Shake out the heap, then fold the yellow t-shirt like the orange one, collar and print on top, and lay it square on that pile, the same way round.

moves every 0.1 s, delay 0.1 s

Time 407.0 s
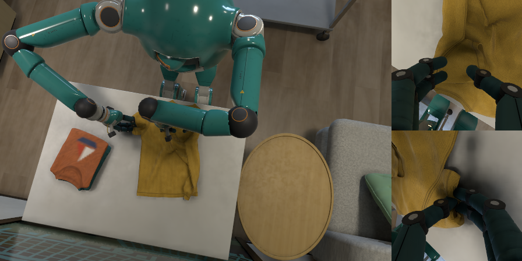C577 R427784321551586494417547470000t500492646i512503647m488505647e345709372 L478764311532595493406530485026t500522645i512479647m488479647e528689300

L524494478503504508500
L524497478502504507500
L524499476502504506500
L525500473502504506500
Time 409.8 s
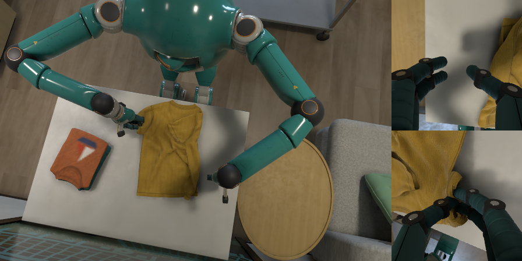C577 R436771320526596495404526491000t500492646i512503647m488505647e353704357 L520762263500600500400500508026t500522645i512479647m488479647e577694309

R520490497503507508500
R521491497503507508500
R522492497503507508500
R522494497503507508500
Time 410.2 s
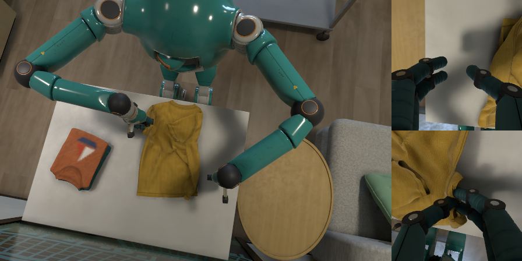C577 R444767318513599497401513502000t500492645i512503647m488505647e363703343 L520762263500600500400500508026t500522645i512479647m488479647e577694309

R522496497503507508500
R521497497503508509500
R519499497502508509500
R518501497501507508500
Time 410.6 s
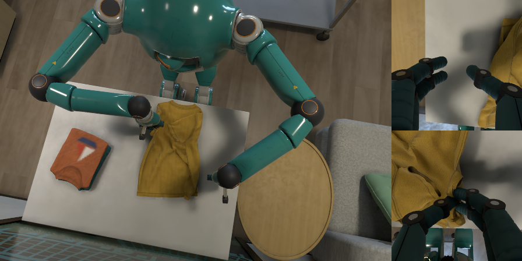C577 R453766317500600500401500513000t500492645i512503647m488505647e377701332 L520762263500600500400500508026t500522645i512479647m488479647e577694309

R517503497500507508500e533495483
R517504497500508508500e533495485
R517505497500508509500
R517505497500508508500
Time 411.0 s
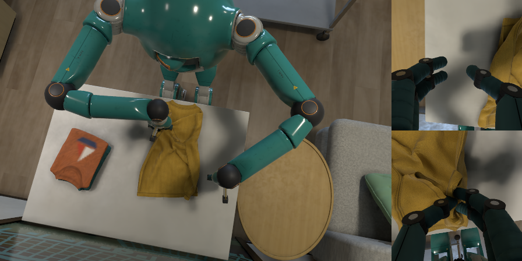C577 R459767315487599501404487524000t500492645i512503647m488505647e391700324 L520761263500600500400500508026t500522645i512479647m488479647e577695309

R516507498500508508500
R514507497500507508500
R514508497501507509500
R514508498500508509500
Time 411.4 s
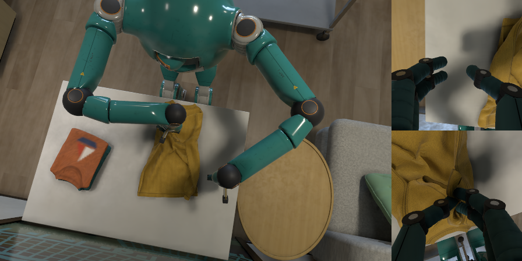C577 R466770314475597503409475535000t500493645i512503647m488505647e405700320 L520762263500600500400500508026t500522645i512479647m488479647e577694309

R513508498499508509500
R512509498499507508500
R511511498499506508500
R511511498499506508500
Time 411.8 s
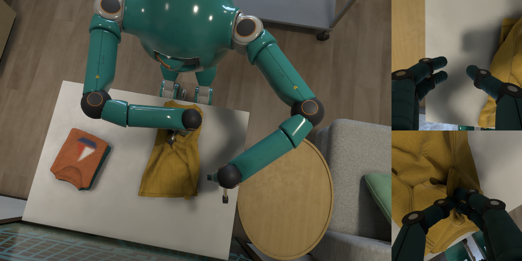C577 R471773313463593506418464544000t500493645i512503647m488505647e418702318 L520762263500600500400500508026t500522645i512479647m488479647e577694309

R509510499499506508500e526502500
R507508499499504506500e522498501
R504506499499503504500e516496501
R503504499499502503500e511495502
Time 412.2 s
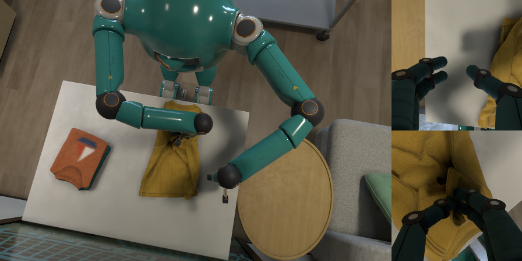C577 R474777313454588508425457551000t500493645i512503647m488505647e429703318 L520761263500600500400500508026t500522645i512479647m488479647e577695309

L500501500
hold
hold
hold
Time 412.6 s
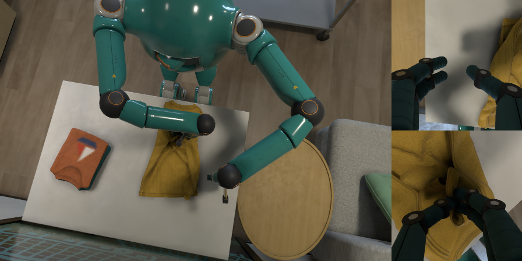C577 R475778312452587508427455552000t500493645i512503647m488505647e432702318 L520762263500600500400500508026t500522645i512479647m488479647e577694309

R502501500501500502500
R503503500501500504500
R505506500501500506500
R505506499501500506500e521501503
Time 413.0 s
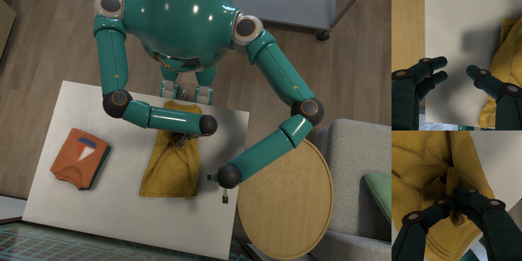C577 R475779312449585508429452551000t500493645i512503647m488505647e435703318 L520762263500600500400500508026t500522645i512479647m488479647e577694309

R505505499501500506500e520498504
R504504499500500505500e517498504
Re510498503
hold
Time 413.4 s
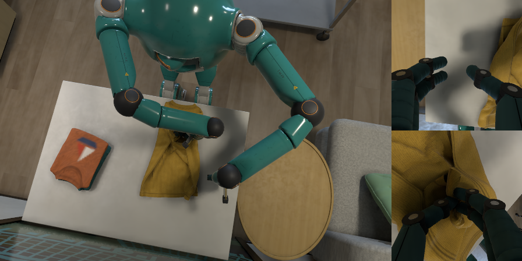C577 R477781312442581509433446551000t500493645i512503647m488505647e443703320 L520761263500600500400500508026t500522645i512479647m488479647e578695309

R500500500
hold
hold
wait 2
Rt500527483i500478487m500479488
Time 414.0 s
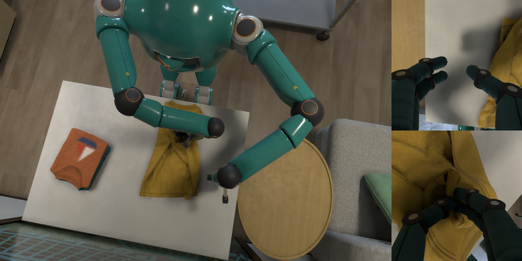C577 R477781312442581509433446551000t500493645i512503647m488505647e444703320 L520762263500600500400500508026t500522645i512479647m488479647e577694309

Rt500510493i500494494m500495495
Rt500490499i500514499m500513499
Rt500482501i500520500m500518500
Rt500480502i500521500m500520501
Rt500488501i500513500m500511501
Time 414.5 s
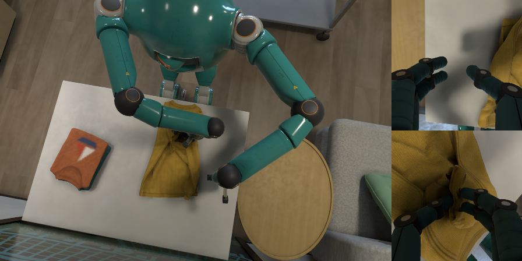C577 R477781312442581509433446551018t500482645i512517647m488517646e444703320 L520762263500600500400500508026t500522645i512479647m488479647e577694309

Rt500496500i500504500m500504500
hold
Rt500501500
R500499500
hold
R500499500
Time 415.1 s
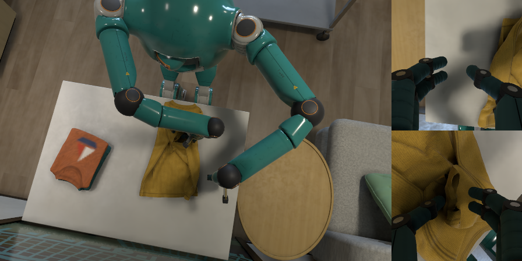C577 R477780312442581509433446551032t500475645i512524647m488524646e444703320 L520762263500600500400500508026t500522645i512479647m488479647e577694309

R501499500
R501498500
R502497500
R502497499e504495501
R503496499e506492502
